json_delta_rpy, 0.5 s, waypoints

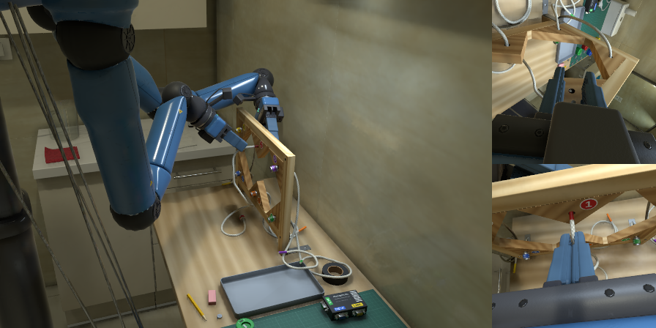R 477 26 250, 74 -13 -66, -15 -99 3, 5. L 574 19 244, -30 -77 -56, -8 -56 82, 25. Base. Camera -73 -957 731, 45 78 -43, 87 -49 2

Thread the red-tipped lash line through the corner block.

{"right": {"position": {"x": 13.5, "y": -2.6, "z": -0.1}, "grip": 0.00}, "left": {"position": {"x": -3.5, "y": -6.3, "z": -3.9}, "rotation": {"roll": 0.6, "pitch": 0.0, "yaw": -1.1}}, "base": {"forward": -0.1, "left": -0.3, "turn_left": 0.0}}
